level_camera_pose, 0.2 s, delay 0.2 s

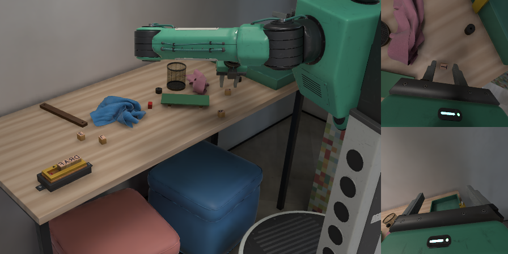R 407 653 1948, -69 7 72, 72 14 68, 110. L 180 859 1701, -2 92 38, 100 0 5, 42. Base. Camera 1648, 2 53 85, 100 -4 0
R602663737431507572572514568110 L545715675498592538600500505042 B500500500

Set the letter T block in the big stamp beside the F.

L545720675498592538600500505042
